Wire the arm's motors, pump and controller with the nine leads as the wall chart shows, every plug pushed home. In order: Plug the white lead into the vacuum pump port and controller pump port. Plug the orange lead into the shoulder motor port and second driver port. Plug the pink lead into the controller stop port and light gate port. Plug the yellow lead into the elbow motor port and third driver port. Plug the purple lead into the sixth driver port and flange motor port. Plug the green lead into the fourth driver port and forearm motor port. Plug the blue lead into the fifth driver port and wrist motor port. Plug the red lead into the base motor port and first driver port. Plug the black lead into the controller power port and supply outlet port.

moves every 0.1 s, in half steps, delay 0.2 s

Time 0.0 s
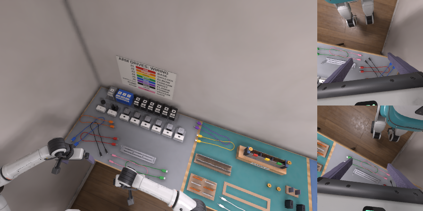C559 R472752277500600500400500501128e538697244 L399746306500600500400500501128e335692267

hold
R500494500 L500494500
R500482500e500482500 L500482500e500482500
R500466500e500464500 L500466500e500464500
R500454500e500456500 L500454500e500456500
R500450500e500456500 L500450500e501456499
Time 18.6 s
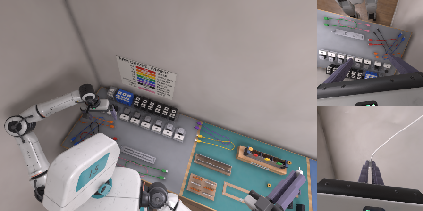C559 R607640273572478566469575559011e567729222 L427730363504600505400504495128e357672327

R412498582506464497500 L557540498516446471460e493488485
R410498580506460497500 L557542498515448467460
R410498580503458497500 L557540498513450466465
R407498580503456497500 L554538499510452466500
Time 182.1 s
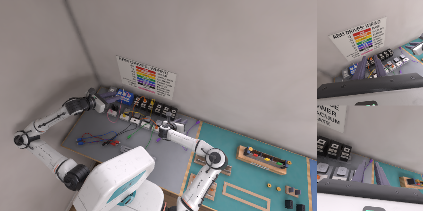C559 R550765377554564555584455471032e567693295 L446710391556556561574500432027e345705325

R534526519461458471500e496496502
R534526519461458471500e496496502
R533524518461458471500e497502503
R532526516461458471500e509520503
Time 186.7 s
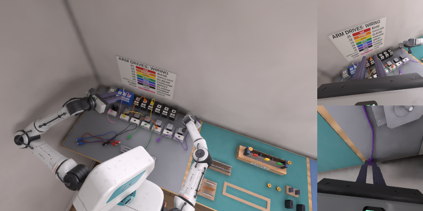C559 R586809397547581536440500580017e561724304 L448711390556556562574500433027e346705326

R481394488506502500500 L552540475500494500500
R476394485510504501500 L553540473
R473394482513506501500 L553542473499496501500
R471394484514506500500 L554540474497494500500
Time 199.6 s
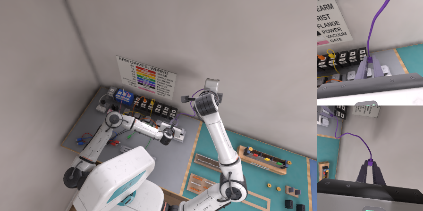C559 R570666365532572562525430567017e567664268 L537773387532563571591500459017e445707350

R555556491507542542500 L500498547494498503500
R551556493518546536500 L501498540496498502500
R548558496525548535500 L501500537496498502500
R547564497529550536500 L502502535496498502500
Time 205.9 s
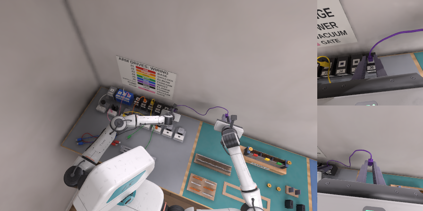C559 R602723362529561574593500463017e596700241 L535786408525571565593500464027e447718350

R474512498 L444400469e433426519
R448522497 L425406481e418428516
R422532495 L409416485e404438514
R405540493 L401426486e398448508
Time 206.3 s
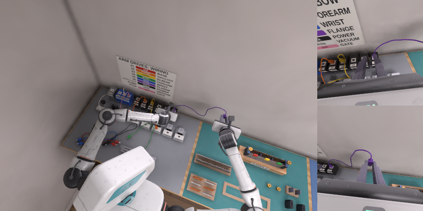C559 R593726362530561574593500463017e596700242 L521762400526571565593499464027e432702354

R399544493 L396430487e394454501
R399546493 L396432487e392462494
R399544493 L395434486e394468487
R399544493 L395434486e393472479
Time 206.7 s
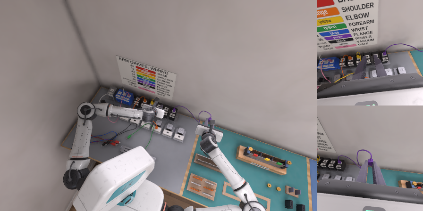C559 R574735361530561574593500463017e595699248 L502749398526571565593499464027e409692355

R398544491 L394432487
R399544493 L394434487499500501500
R399544493e464486584 L395432486
R399544493e453486590 L395434486
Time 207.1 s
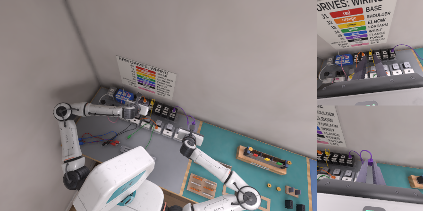C559 R549745359530561574593500463017e591696263 L476732395526571565593499463027e386688350

R399542493e443494595 L395432486
R401548491e435502595 L398436489
R405554493e429510592 L406440488
R422566495e434528581 L422450489
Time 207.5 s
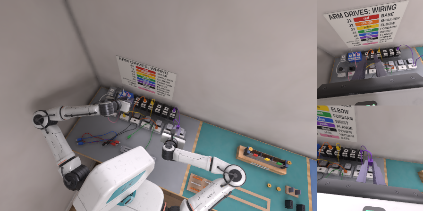C559 R527756357530561574593500463017e578694284 L453718392526571565593499463027e366689340

R448586497e451548564 L448468494
R472602498e463562548 L472482498
R490608499e481564532
R502606504e489566520
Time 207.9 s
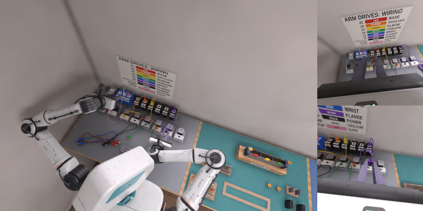C559 R517775357530561574593500462017e566704299 L443711390526571565593499463027e358692334

R508604518e492562514
R515586536499498501500e494548506
R523554557e500524500
R526524563
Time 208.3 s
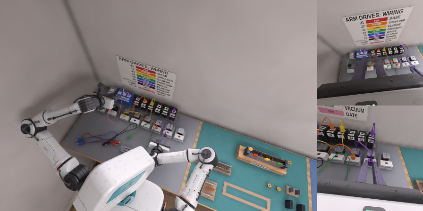C559 R519796363530561574593500463017e564717303 L443711390526572565593500464027e358692334

R521508548
R513502527
hold
R500498503
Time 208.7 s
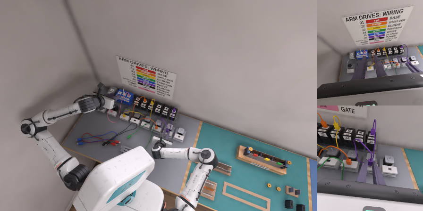C559 R523798371529561573593500463017e565718302 L443711390526572565593500464027e358692334

hold
hold
R501502499501502499500
R503506497
R503508497501502499500
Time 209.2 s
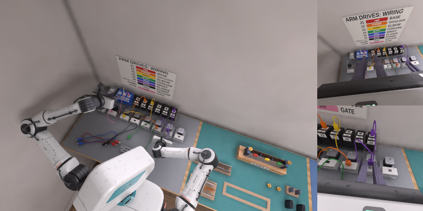C559 R523798372530561574593500463017e565718302 L443711390526572565593500464027e358692334

R503510500
R500512500
R500512500
R501512499
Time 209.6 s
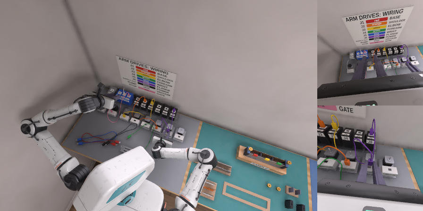C559 R524800371531560574592500462017e564720302 L443711390526572565593500464027e358692334

R501512499
R500510500
R499510501
R500514500500500500500
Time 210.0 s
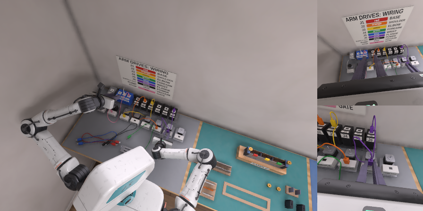C559 R524802371531560574592500462017e564722302 L443711390526572565593500464027e358692334

R500516500
R500518500
R500518500e494506503
R500522500e494506503
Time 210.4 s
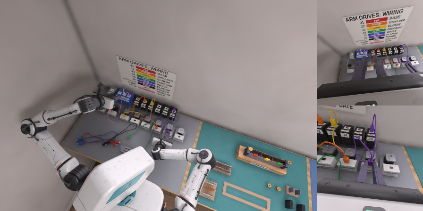C559 R524804371531559575592500462017e564724303 L443711390526571565593500464027e358692334

R501526501e496510502
R501530501e496510502
R500528500
R500532500
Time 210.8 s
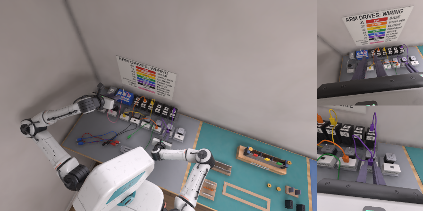C559 R524805371531558575592500462017e563724303 L443711390526571565593500464027e358692334

R500536500
R502504504500500500500
hold
hold
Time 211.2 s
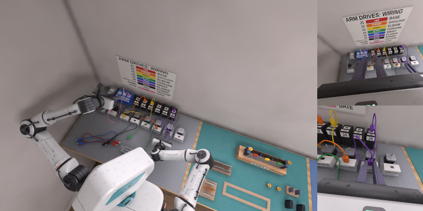C559 R524805371532556576592500461017e562725303 L443711390526571565593500464027e358692334

hold
hold
hold
R500500500
hold
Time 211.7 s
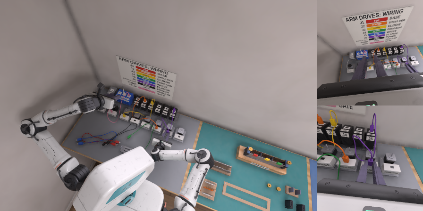C559 R524805371532556576592500461017e562725303 L443711390526572565593500464027e358692334

hold
hold
hold
R500502500500500500510
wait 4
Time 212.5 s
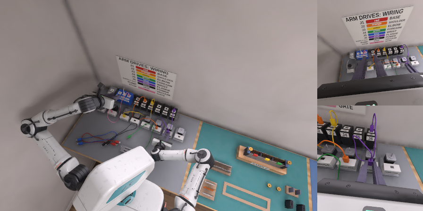C559 R524805371532556576592500461017e563725303 L443711390526572565593500464027e358692334

hold
R497492497
R495476487
R484460471496500504500
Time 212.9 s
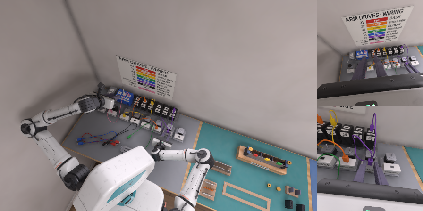C559 R524805371532557576592500461027e563725303 L443711390526572565593500464027e358692334

R459448450491502516500
R436448439482504530500e514466491 Le500500500
R420468436476506543500e515478490 Le500500500
R414486440469510550500e515496490 Le500500500
